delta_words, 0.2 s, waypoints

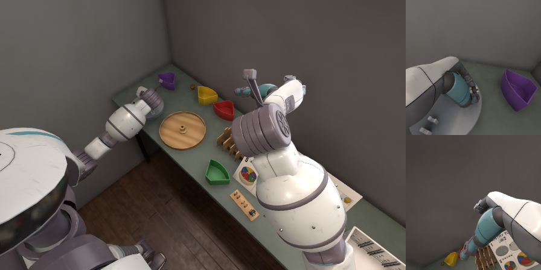R 165 438 464, -21 54 82, 97 -1 25, 119, tips 21 -14 152, 30 130 154, 6 130 154. L -307 980 972, 24 80 56, 92 0 -40, 9, tips 22 -39 153, 24 -81 154, 9 -56 78. Base. Camera 1024, -1 82 57, 100 1 0

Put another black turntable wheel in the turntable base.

R right 0t500500500i500500500m500500500 L down 1 close 2t500501500i500499500m500500500 B500500500
